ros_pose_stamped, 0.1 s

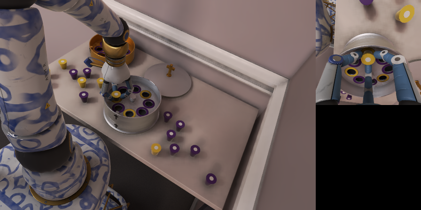R 366 45 83, 1 0 -100, 98 -19 1, 30, tips 0 -24 147, 19 11 147, -20 11 146. Base. Camera -44 -277 664, 60 23 -77, 51 -85 14
pose: {position: {x: 0.3662, y: 0.0453, z: 0.0826}, orientation: {x: 0.772, y: 0.636, z: 0.003, w: 0.003}}
gripper: {position: 0.0299}
thumb: {thumb_x: 0.0000, thumb_y: -0.0238, thumb_z: 0.1465}
index: {index_x: 0.0193, index_y: 0.0114, index_z: 0.1467}
middle: {middle_x: -0.0196, middle_y: 0.0112, middle_z: 0.1464}
base: {forward: 0.0000, left: 0.0000, turn_left: 0.000}

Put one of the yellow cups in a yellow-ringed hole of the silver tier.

pose: {position: {x: 0.3662, y: 0.0453, z: 0.0809}, orientation: {x: 0.772, y: 0.636, z: 0.003, w: 0.003}}
gripper: {position: 0.0323}
thumb: {thumb_x: 0.0000, thumb_y: -0.0253, thumb_z: 0.1465}
index: {index_x: 0.0199, index_y: 0.0117, index_z: 0.1463}
middle: {middle_x: -0.0202, middle_y: 0.0115, middle_z: 0.1461}
